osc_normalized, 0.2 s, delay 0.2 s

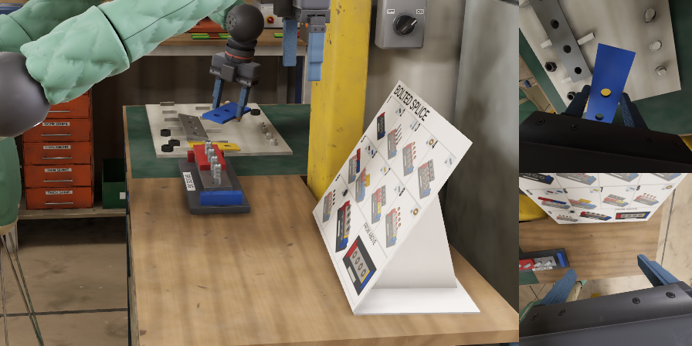R 604 -712 332, 0 0 -100, 0 -100 0, 110. L 663 -28 100, -14 13 -98, 74 -65 -19, 54. Camera 164 -1978 581, 27 91 -30, 96 -28 3

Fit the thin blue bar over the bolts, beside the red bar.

[0.003, -0.002, -0.002, 0.000, 0.000, 0.000, -1.00, -0.038, -0.126, 0.005, -0.030, -0.015, -0.242, 0.21]
